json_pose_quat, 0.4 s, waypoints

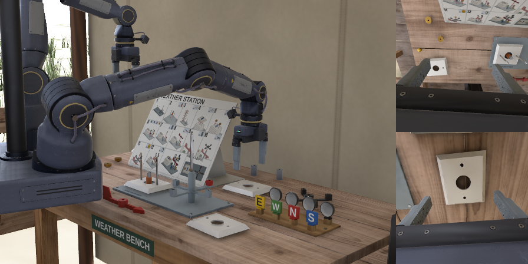R 655 -101 93, -1 0 -100, 95 30 -1, 110. L 401 300 319, 0 0 -100, 20 -98 0, 110. Base. Camera -310 -1598 533, 45 87 -19, 89 -46 0
{"right": {"position": [0.655, -0.101, 0.093], "rotation": [0.005, -0.592, -0.806, 0.003], "gripper": 0.110}, "left": {"position": [0.401, 0.300, 0.319], "rotation": [0.001, -0.995, -0.103, -0.001], "gripper": 0.110}, "base": [0.000, 0.000, 0.000]}

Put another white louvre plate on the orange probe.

{"right": {"position": [0.659, -0.104, 0.013], "rotation": [0.000, -0.592, -0.806, 0.002]}, "left": {"rotation": [0.001, -0.995, -0.103, 0.000]}}
